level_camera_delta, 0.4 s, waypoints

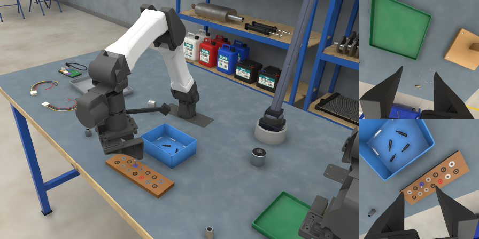R -112 535 714, 3 100 6, 41 4 -91, 75. L 311 492 390, 3 100 4, 80 0 -60, 75. Camera 606, 1 53 85, 100 -2 0

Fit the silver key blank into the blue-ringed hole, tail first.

R497462496497500502500 L500500500
